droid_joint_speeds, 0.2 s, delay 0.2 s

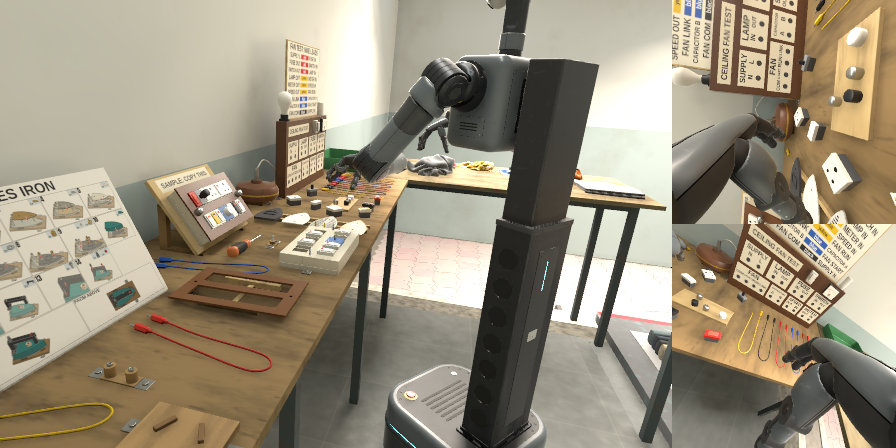R joints 8 40 0 121 45 -84 5, 541 -302 231, -2 0 -100, 94 34 -2, 96, tips 17 -13 122, 29 106 123, 6 107 125, -18 107 121. L joints 29 25 -58 93 -19 -105 51, 549 174 124, -3 69 -72, -98 -17 -12, 96, tips 16 13 122, 29 -105 124, 6 -102 124, -13 -40 66. Torso joints 760. Base. Camera -713 1159 463, 76 -58 -30, -60 -80 6

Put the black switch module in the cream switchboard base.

[0.00, 0.00, 0.00, 0.00, 0.00, 0.00, 0.00, 0.00, 0.000, 0.000, 0.000, 0.000, 0.000, 0.000, 0.000, 0.000, 0.000, 0.000, 0.000, 0.000, -0.08, -0.26, 0.23, 0.00, 0.14, 0.00, 0.27, 0.19, 0.000, -0.029, 0.005, 0.000, 0.027, -0.001, 0.000, 0.009, 0.002, 0.000, 0.000, 0.000, 0.000, 0.000, 0.000, 0.00]
